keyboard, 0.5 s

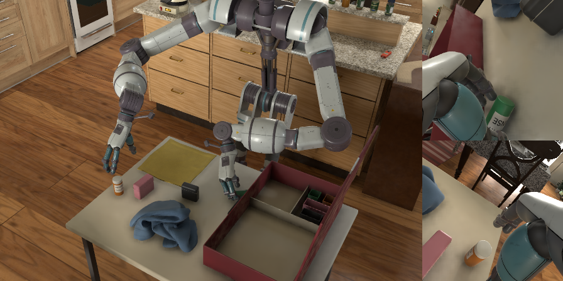R -350 1211 1462, 0 100 0, -52 0 -86, 119, tips 21 -14 152, 30 130 154, 6 130 155. L 116 1322 1407, 40 91 -8, 19 0 98, 56, tips 21 -20 153, 30 -96 155, 6 -96 155. Base. Camera 1360, 1 60 80, 100 -1 0

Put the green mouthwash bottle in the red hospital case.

L> d3 f11
